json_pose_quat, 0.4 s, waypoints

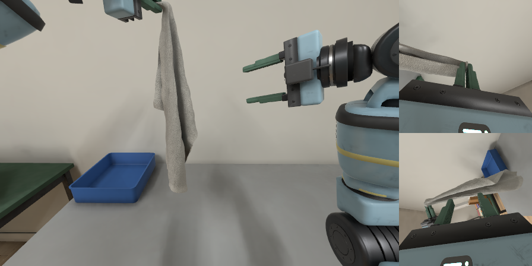R 555 -114 545, 65 72 -24, -16 -18 -97, 56. L 642 102 719, 91 -40 -4, 4 -1 100, 5. Base. Head 0 20. Camera 203 0 561, 94 0 -34, 0 -100 0
{"right": {"position": [0.555, -0.114, 0.545], "rotation": [0.575, -0.735, 0.282, -0.223], "gripper": 0.056}, "left": {"position": [0.642, 0.102, 0.719], "rotation": [0.581, 0.602, 0.396, 0.377], "gripper": 0.005}, "base": [0.000, 0.000, 0.000], "head": [-0.001, 0.351]}

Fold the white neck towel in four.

{"left": {"position": [0.655, 0.100, 0.717], "rotation": [0.533, 0.561, 0.459, 0.436], "gripper": 0.000}}
